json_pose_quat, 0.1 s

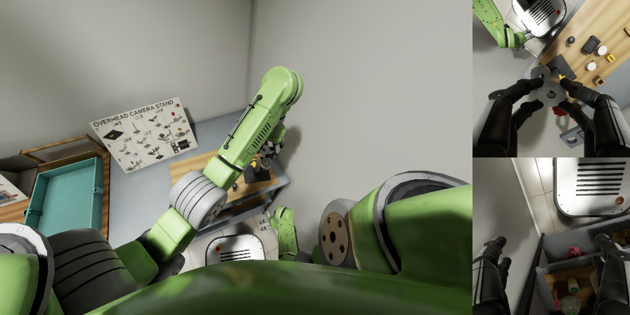R 216 -250 647, 0 0 -100, 0 100 0, 126, tips 18 -74 147, 18 74 147, -18 74 147, -18 -74 147. L 406 -154 1184, 1 0 -100, 61 79 0, 22, tips 19 19 145, 18 -19 145, -18 -19 146, -18 19 145. Base. Head -7 59. Camera 99 -11 1660, 51 -6 -85, -13 -99 0
{"right": {"position": [0.216, -0.250, 0.647], "rotation": [0.001, 0.000, -1.000, -0.001], "gripper": 0.126, "thumb": [0.018, -0.074, 0.147], "index": [0.018, 0.074, 0.147], "middle": [-0.018, 0.074, 0.147], "ring": [-0.018, -0.074, 0.147]}, "left": {"position": [0.406, -0.154, 1.184], "rotation": [0.004, 0.321, 0.947, 0.000], "gripper": 0.022, "thumb": [0.019, 0.019, 0.145], "index": [0.018, -0.019, 0.145], "middle": [-0.018, -0.019, 0.146], "ring": [-0.018, 0.019, 0.145]}, "base": [0.000, 0.000, 0.000], "head": [-0.127, 1.024]}

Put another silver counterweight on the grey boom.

{"left": {"position": [0.386, -0.167, 1.172], "rotation": [0.001, 0.316, 0.949, -0.003], "gripper": 0.008, "thumb": [0.019, 0.007, 0.141], "index": [0.018, 0.000, 0.138], "middle": [-0.018, 0.000, 0.139], "ring": [-0.018, 0.000, 0.138]}}
